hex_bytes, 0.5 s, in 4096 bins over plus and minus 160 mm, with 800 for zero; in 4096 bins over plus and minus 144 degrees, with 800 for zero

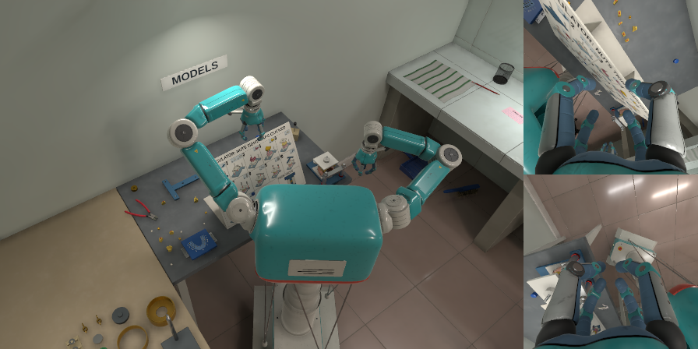R 440 1326 1144, 1 100 -1, -46 -1 -89, 24, tips 0 -19 123, 19 0 123, 0 18 123, -19 0 123. L -18 1142 1168, 1 100 0, -69 1 73, 58, tips 0 36 123, 36 0 123, 0 -36 123, -36 0 123. Base. Camera 1474, 1 77 64, 100 -2 0

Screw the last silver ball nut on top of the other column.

60988B80D8017FD645CF0800800800800800800800800800800800800C2CBCC8B87FD8038EF895800800800800800800800800800800800800800800800
